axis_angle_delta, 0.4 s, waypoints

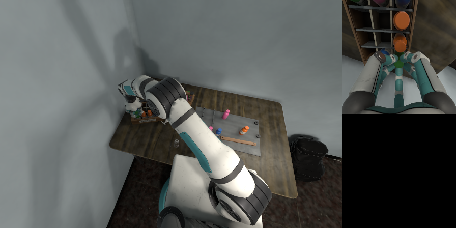R 454 537 106, 0 0 -100, -86 51 0, 18, tips 0 -18 146, 17 -6 146, 10 14 146, -9 13 146, -16 -5 146. Base. Camera 9 204 923, 51 10 -86, 20 -98 0

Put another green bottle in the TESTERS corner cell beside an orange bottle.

position: 0.0 -0.1 0.0; rotation: -0.01 -1.00 0.00 0.4; gripper: 1.9; thumb: 0.0 -0.1 0.0; index: 0.1 0.0 0.0; middle: 0.0 0.1 0.0; ring: 0.0 0.1 0.0; little: -0.1 0.0 0.0
base: 0.0 0.0 0.0
